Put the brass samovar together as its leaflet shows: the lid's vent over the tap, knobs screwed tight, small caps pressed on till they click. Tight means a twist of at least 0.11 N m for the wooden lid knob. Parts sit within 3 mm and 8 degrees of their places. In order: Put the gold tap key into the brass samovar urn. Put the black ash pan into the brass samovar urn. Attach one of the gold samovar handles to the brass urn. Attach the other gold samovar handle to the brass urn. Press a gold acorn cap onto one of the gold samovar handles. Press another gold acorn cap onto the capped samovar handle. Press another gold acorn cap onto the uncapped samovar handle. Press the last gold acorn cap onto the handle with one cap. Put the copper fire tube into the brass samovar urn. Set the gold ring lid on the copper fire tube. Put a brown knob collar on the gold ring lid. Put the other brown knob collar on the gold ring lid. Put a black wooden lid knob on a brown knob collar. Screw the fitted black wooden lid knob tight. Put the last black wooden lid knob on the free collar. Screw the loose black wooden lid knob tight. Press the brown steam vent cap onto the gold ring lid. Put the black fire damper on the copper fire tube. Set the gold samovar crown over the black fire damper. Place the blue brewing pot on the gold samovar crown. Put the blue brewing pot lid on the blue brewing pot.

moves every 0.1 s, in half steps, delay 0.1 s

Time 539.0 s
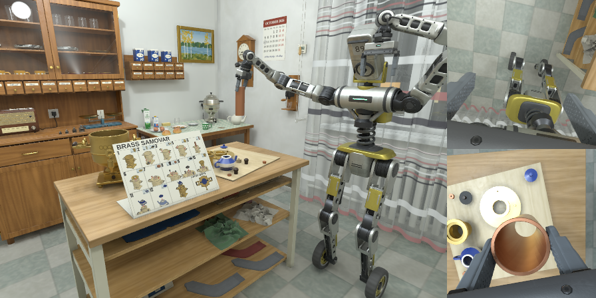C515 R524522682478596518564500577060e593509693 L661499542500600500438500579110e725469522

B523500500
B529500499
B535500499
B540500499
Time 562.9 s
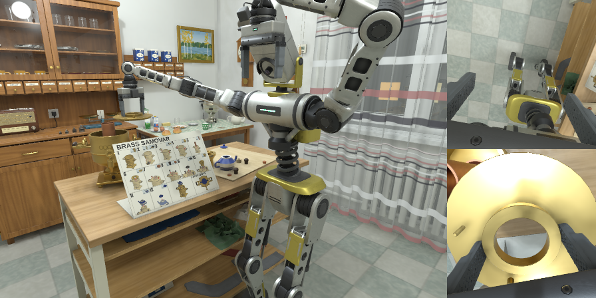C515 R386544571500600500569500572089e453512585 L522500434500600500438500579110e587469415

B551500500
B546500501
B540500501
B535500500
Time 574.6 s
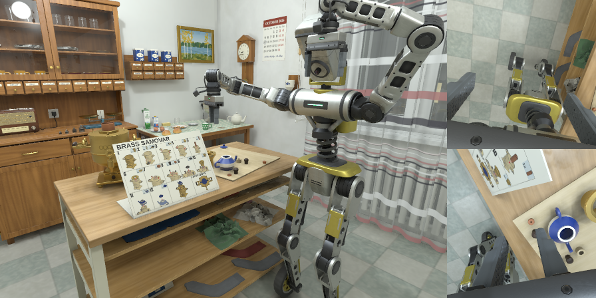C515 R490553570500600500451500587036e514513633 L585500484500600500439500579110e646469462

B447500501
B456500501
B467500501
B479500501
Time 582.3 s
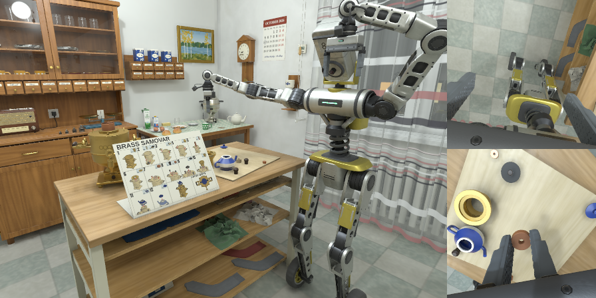C515 R475551665500600499498501600021e543521661 L605500499500600500438500579110e670469480

R491478535502506501500
R493488517
hold
hold
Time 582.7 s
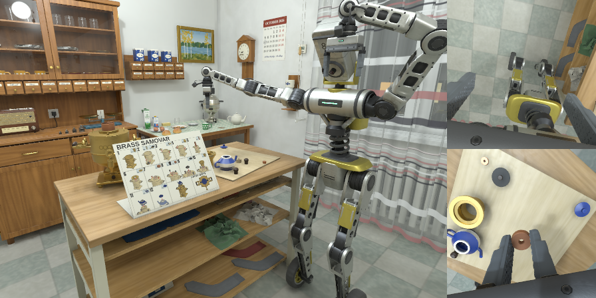C515 R474547671500600499501501600021e540516657 L605500499500600500438500579110e669470480

R500500500
B501500500
B504500500
B510500500
B517500500
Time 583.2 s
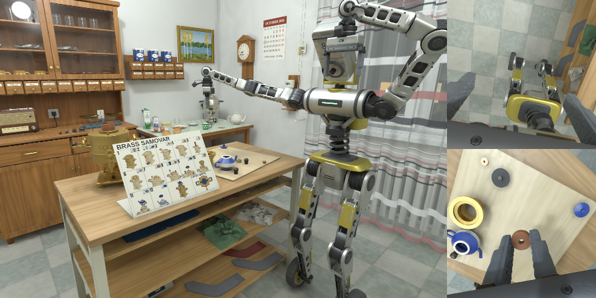C515 R473547671500600500501500600021e540516657 L605499499500600500438500579110e669470479

B524500500
B531500500
R498500499 B537500501
B543500501
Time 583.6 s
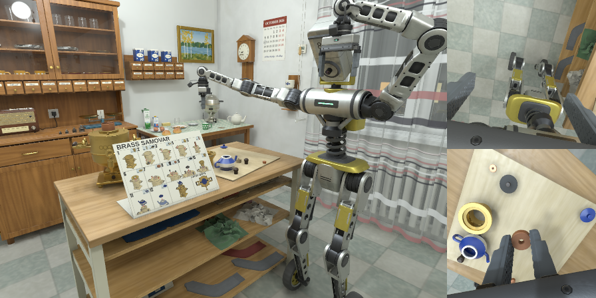C515 R466547665499600500501500600021e532516651 L597499493500600500438500579110e662470473

B549500501
B555500500
B559500500
B563500500
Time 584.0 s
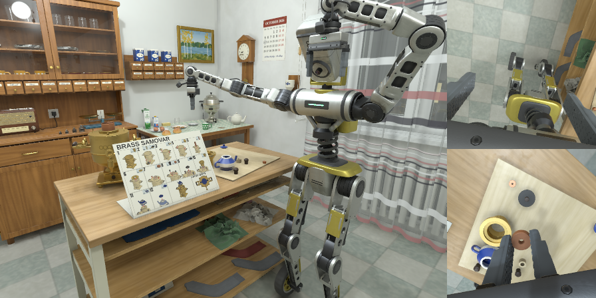C515 R450547652500600500501500600021e516516638 L581499481500600500438500579110e646470461

B566500501
B569500501
B572500501
B574500501
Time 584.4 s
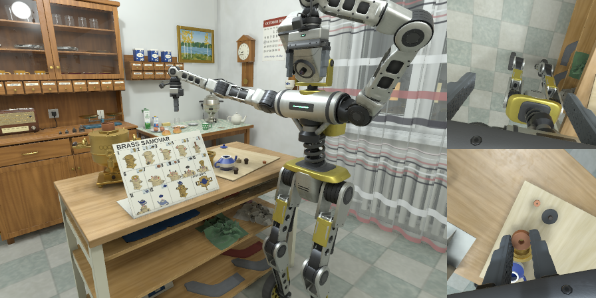C515 R427547634500600500501500600021e494516620 L560500463500600500438500578110e624470444

B574500501
B574500500
B574500500
B573500501
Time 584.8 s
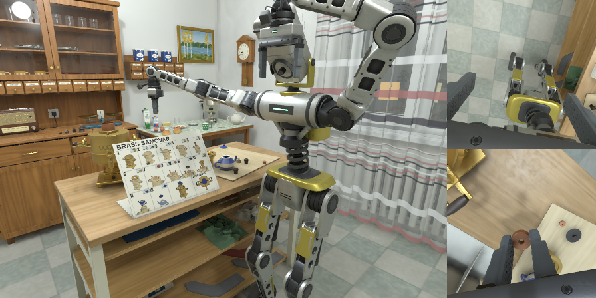C515 R402547614500600500500500600021e469516600 L535500443500600500438500578110e600470424

B571500501
B568500501
B565500501
B561500501
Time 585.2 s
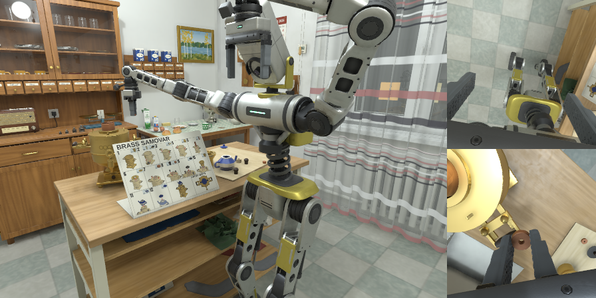C515 R378547595500600500500500600021e445516581 L511500424500600500438500578110e576470405

B557500500
B552500500
B547500500
B541500501
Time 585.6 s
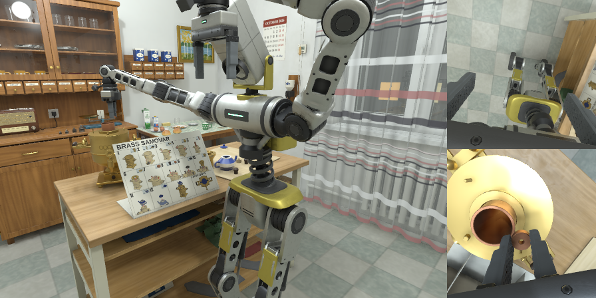C515 R359547579500600500500500600021e426516566 L492500409500600500438500578110e557470390

B535500501
B528500500
B521500500
B514500500
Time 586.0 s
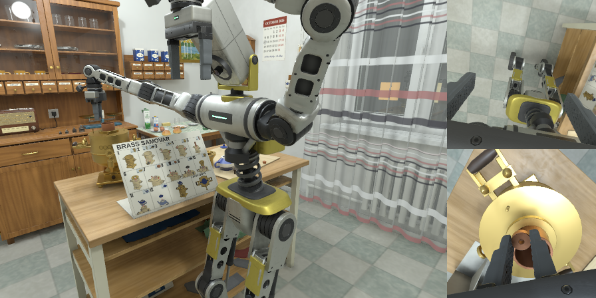C515 R347547569500600500500500600021e414516556 L480500399500600500437500578110e545470380

B507500500
hold
hold
R498510499
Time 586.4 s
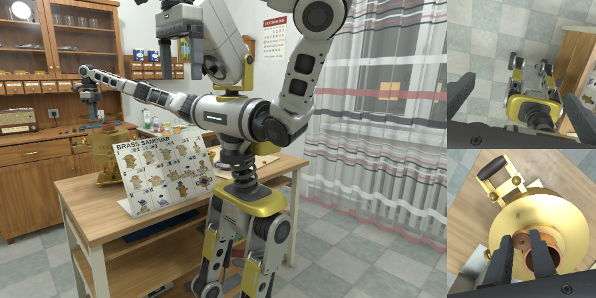C515 R344547567500600500500500600021e411516553 L477500396500600500438500578110e542470378

R493522497
R486534496
R486540496
R491536496
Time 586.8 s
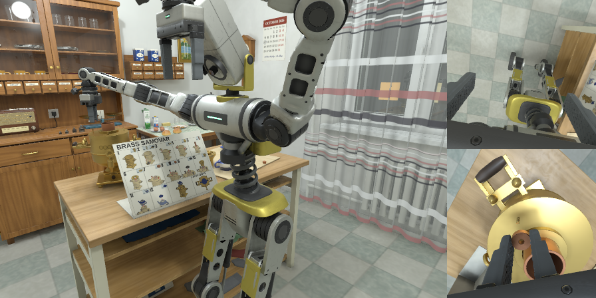C515 R343551567500600500500500600021e410517553 L477500397500600500438500578110e542470378

R496526498
R498514499
hold
hold
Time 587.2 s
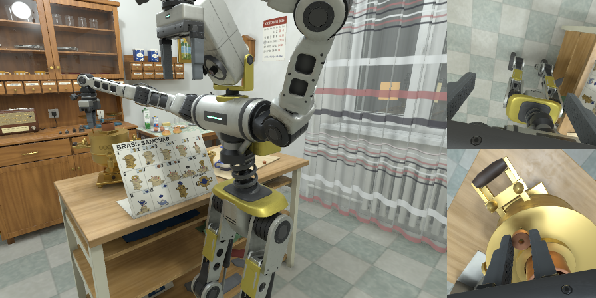C515 R341557566500600500500500600021e410520554 L477500397500600500438500578110e542470378

hold
R500502500
R499504497
R499506497
R500508500
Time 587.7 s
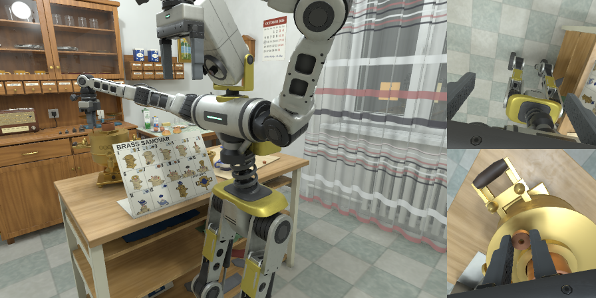C515 R341558566500600500500500600021e410520554 L477500397500600500438500578110e542470378

R500508500
R500508500
hold
hold
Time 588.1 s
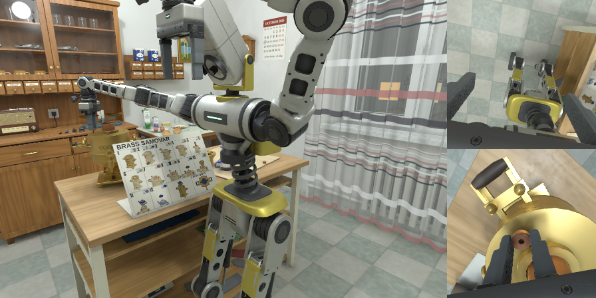C515 R341560566500600500500500600021e411521554 L477500397500600500438500578110e542470378

hold
R500508500
R500514500
R500518500
R500516500
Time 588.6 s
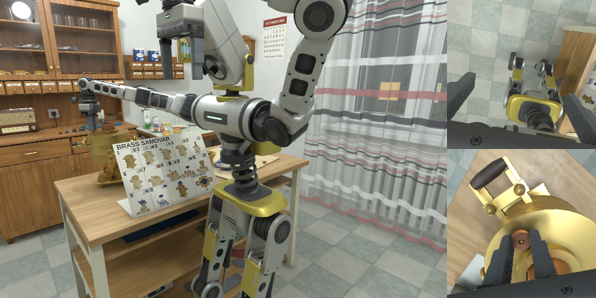C515 R341561566500600500500500600021e411521555 L477500397500600500438500578110e542470378

R500510500
R500504500
hold
hold
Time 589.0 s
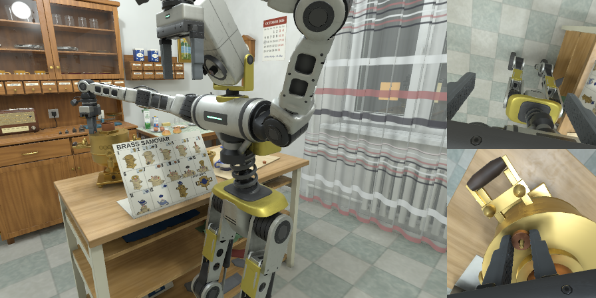C515 R341563566500600500500500600021e411522555 L477500397500600500438500578110e542470378

R500500500500500500514
hold
hold
hold
R500492500
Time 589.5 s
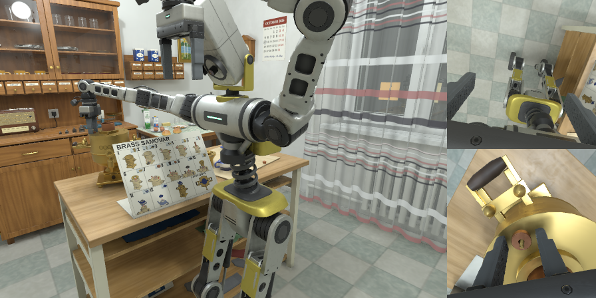C515 R341563566500600500500500600035e411522555 L477500397500600500438500578110e542470378

R500478500
R506458502
R512442507
R522436514
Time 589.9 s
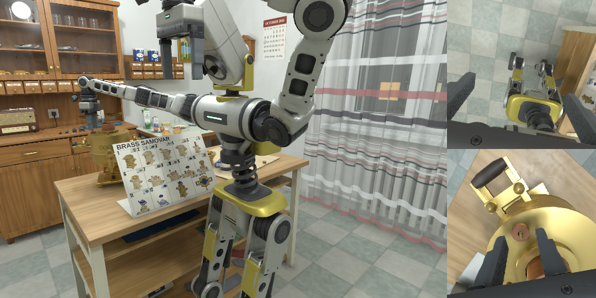C515 R342557566500600500500500600035e411521555 L477500397500600500438500578110e542470378

R531438520
R531450520
R524464515
R516480509
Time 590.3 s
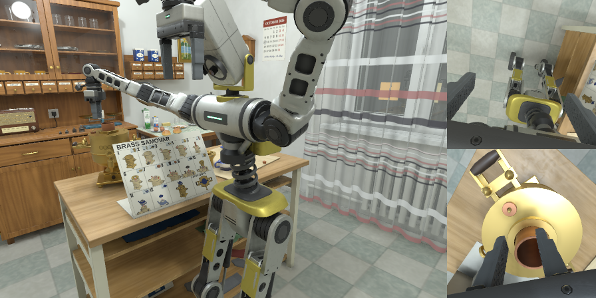C515 R348545570499600499500501600035e413518556 L477500397500600500438500578110e542470378

R507492505
hold
hold
hold
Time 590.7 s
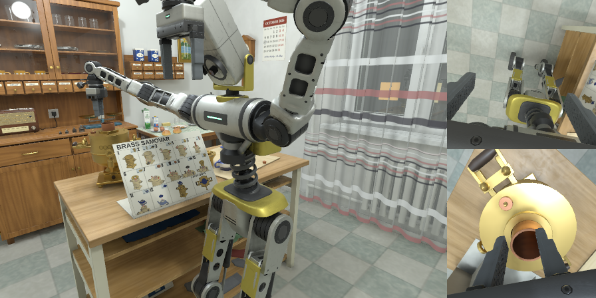C515 R349543571500600500500500600035e413518557 L477500397500600500438500578110e542470378

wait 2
B496500500
B488500500
B477500500
B468500499
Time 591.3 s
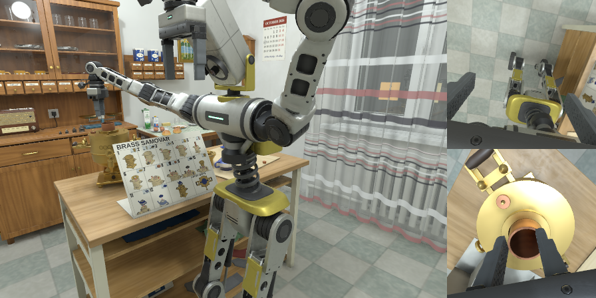C515 R352544573500600500500500600035e417518560 L481500399501600500437500578110e546470381

B460500499
B452500499
B445500500
B440500499
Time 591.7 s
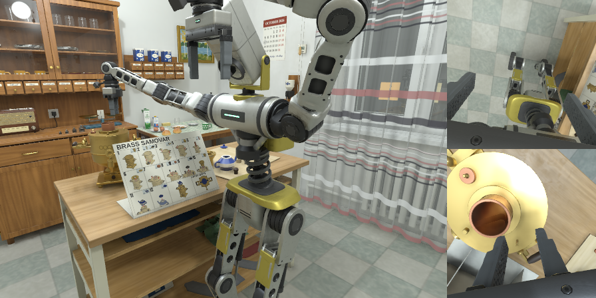C515 R365544584500600500500500600035e428518569 L493500410501600500438500578110e556470389

B435500499
B432500499
B430500499
B429500499
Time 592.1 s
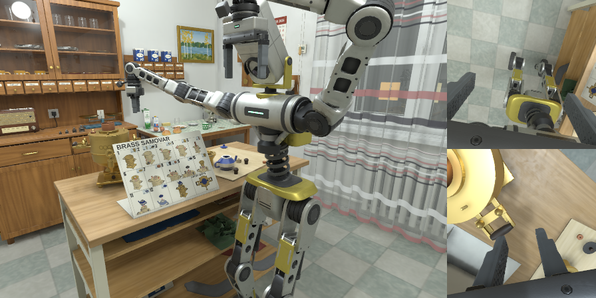C515 R387544602500600500500500600035e449518586 L515500427500600500438500578110e577470406

B429500499
B431500499
B434500499
B438500499
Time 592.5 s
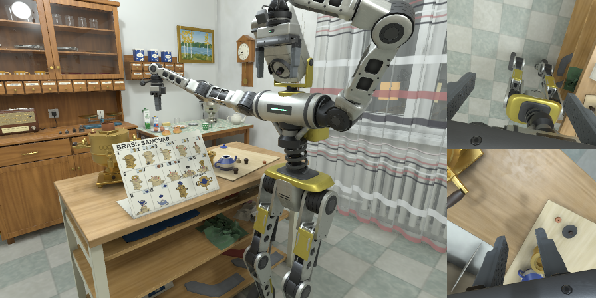C515 R411543621500600500501500600035e473518605 L539500446500600500438500579110e600470425

B443500499
B449500499
B457500499
B465500500
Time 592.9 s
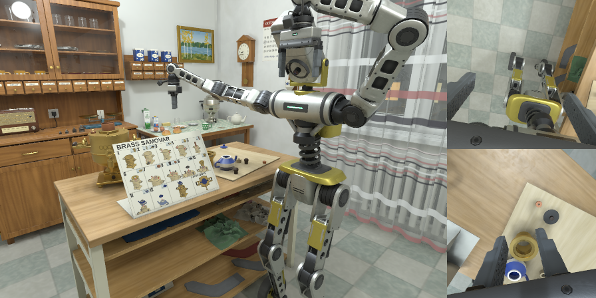C515 R430543637500600500501500600035e493518621 L557499461500600500438500579110e619470440

B474500500
B483500500
B492500500
hold
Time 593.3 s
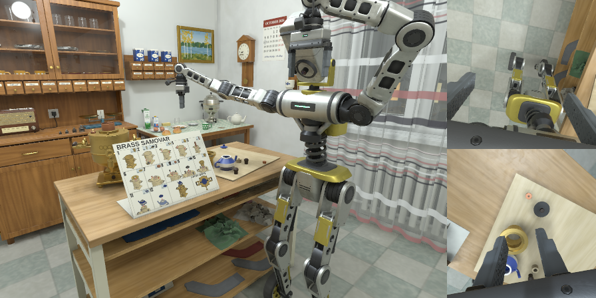C515 R438543643499600500501500600035e502518628 L565499468500600500438500579110e629470447

hold
hold
hold
R501516503
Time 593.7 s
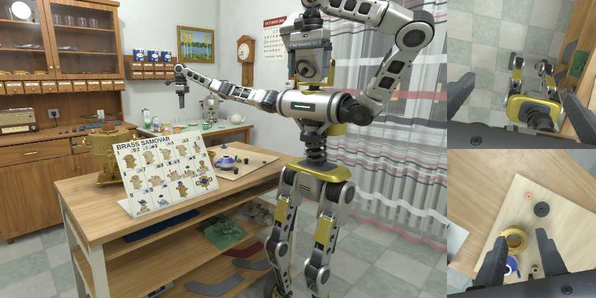C515 R438543643500600500501500600035e502518628 L564500467500600500438500579110e629470448

R499534502500502500500
R491552496500504500500
R482564490500504500500
R476580485500506500500
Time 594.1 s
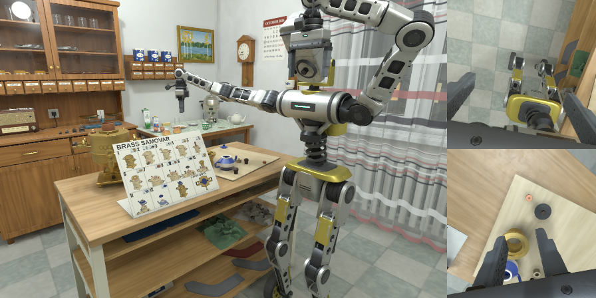C515 R437552642500600500503500600035e503521630 L565500467500600500438500579110e629470448

R473592486500506500500
R478600490500506500500
R483600493499506502500
R492602499497508501500
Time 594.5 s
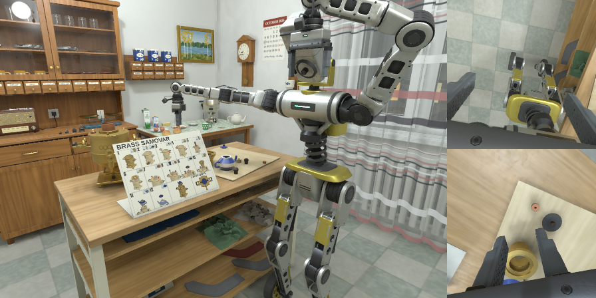C515 R432571640500600501507499600035e503525630 L565500467500600500438500579110e629470448

R496602505498508499500
R502602510500506500500
R509600515500506500500
R519596521499506502500
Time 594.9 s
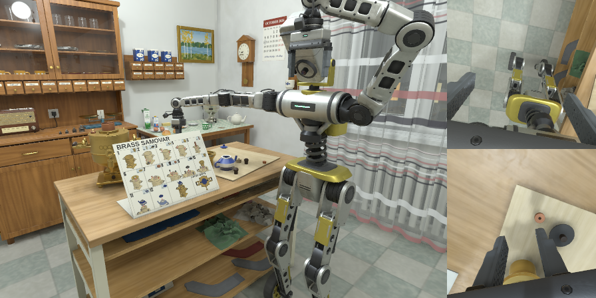C515 R432593641500600500512500599035e502529629 L565500467500600500438500579110e629470448

R524592526499506502500
R530578531500506500500
R532560531
R524544521
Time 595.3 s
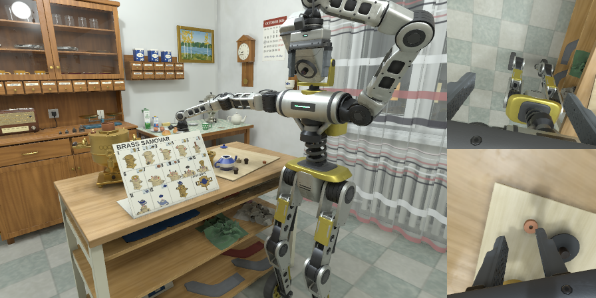C515 R437612647500600500517500599035e503533630 L565500467500600500438500579110e629470448

R511534509
R502518501
hold
hold
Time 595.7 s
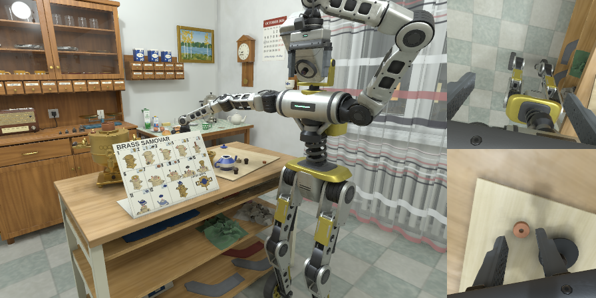C515 R439618649500600500517500599035e503534630 L564500467500600500438500579110e629470448

R501518498
R503534499
R503540499
R500534500
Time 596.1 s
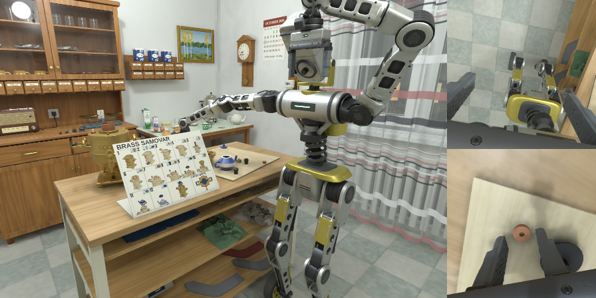C515 R440622648500600500517500599035e502536629 L565500467500600500438500579110e629470448

R500522500
hold
R500502500
R500500500500502500464
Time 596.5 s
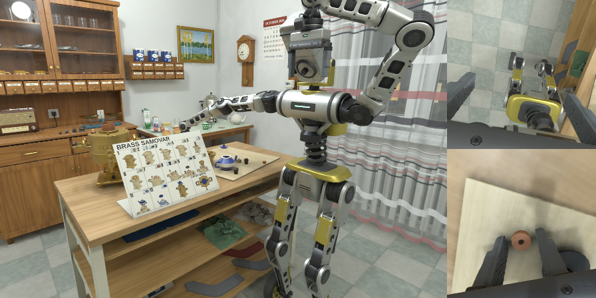C515 R440626648500600500517500599035e501539627 L565500467500600500438500579110e629470448

hold
R498500499500500500500
hold
hold
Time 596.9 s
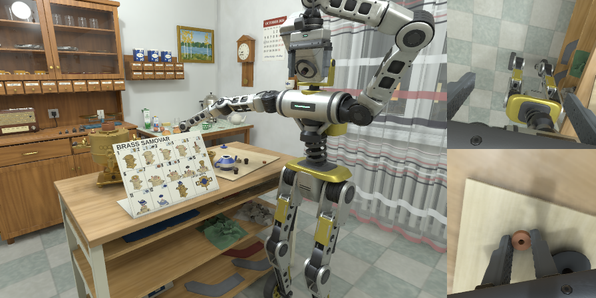C515 R440626648500600500517500599023e500539626 L565500467500600500438500579110e629470448

hold
R502500501500500500513
hold
hold
hold
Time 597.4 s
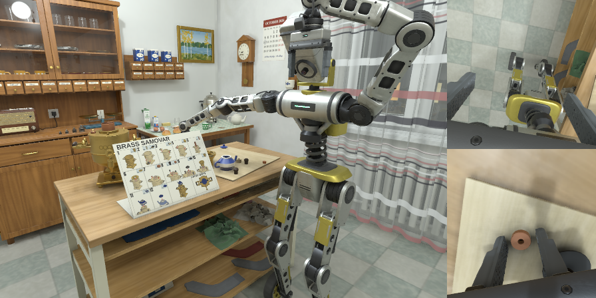C515 R440626648500600500517500599036e501539627 L565500467500600500438500579110e629470448

R500490500
R500474500
R500462500
R502460501
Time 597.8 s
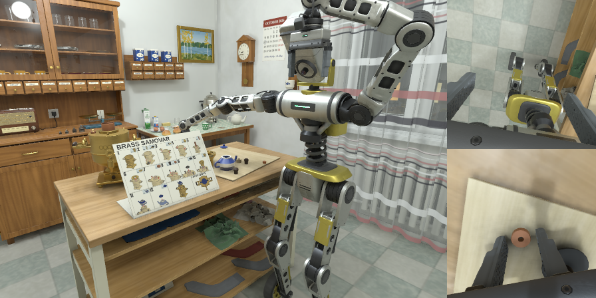C515 R440624648500600500517500599036e501537628 L565500467500600500438500579110e629470448

R502470501
hold
hold
R500500500
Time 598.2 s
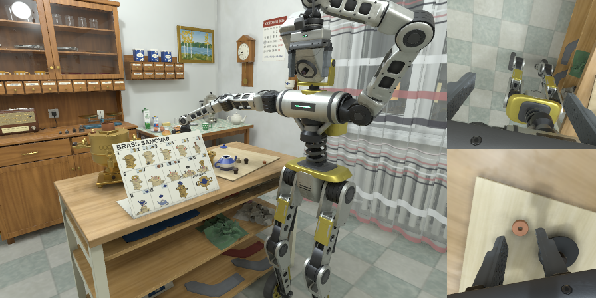C515 R440618649500600500517500599036e504534631 L565500467500600500438500579110e629470448

hold
R500508500
R496526498
R496538498
R498540499
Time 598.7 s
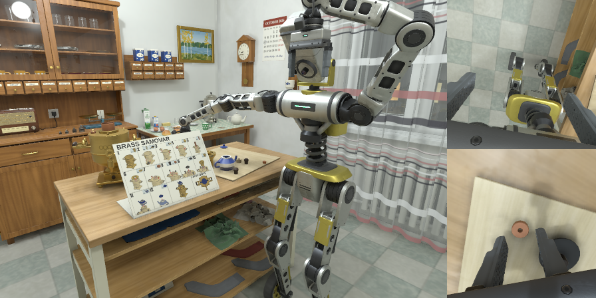C515 R440621648500600500517500599036e502537628 L565500467500600500438500579110e629470448

R500528500
R501514498
R500504500
hold
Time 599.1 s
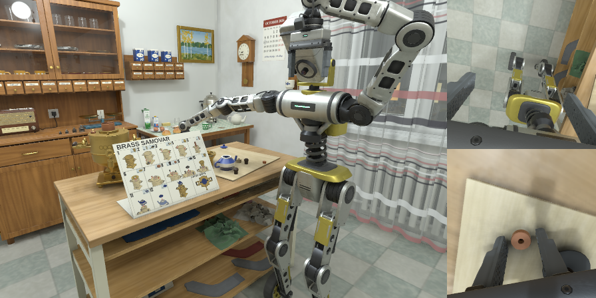C515 R440626648500600500517500599036e501539627 L565500467500600500438500579110e629470448

hold
R500500500500498500464
hold
hold
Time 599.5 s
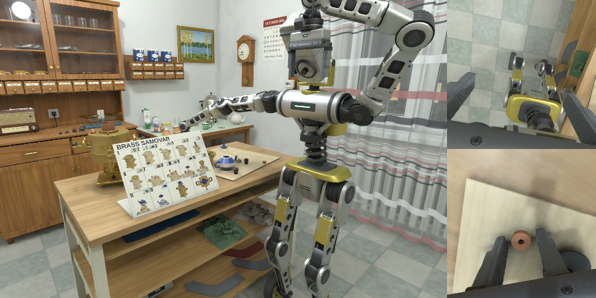C515 R440626648500600500517500599026e501539626 L565500467500600500438500579110e629470448

hold
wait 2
R500500500500502500513
hold
hold
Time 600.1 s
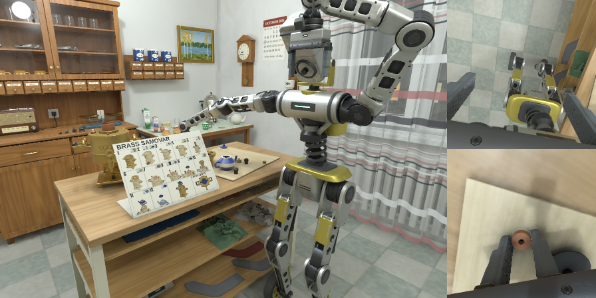C515 R440626648500600500517500599036e501539626 L565500467500600500438500579110e629470448

hold
R500490500
R500474500
R500462500
R502460501
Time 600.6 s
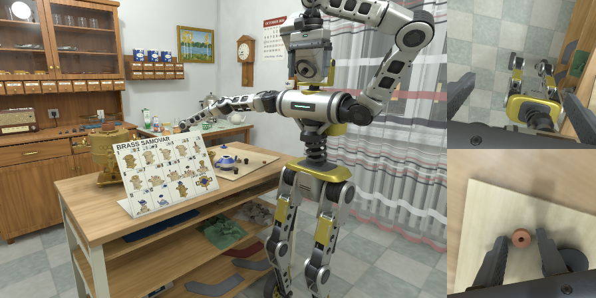C515 R440624648500600500517500599036e501538628 L565500467500600500438500579110e629470448

R502470501
hold
hold
hold
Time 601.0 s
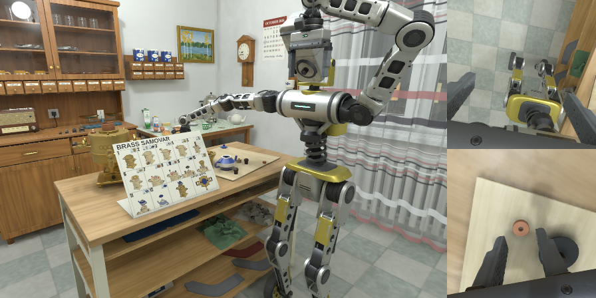C515 R440617649500600500517500599036e504534631 L565500467500600500438500579110e629470448

hold
R498516499500498500500
R498534499
R498540499
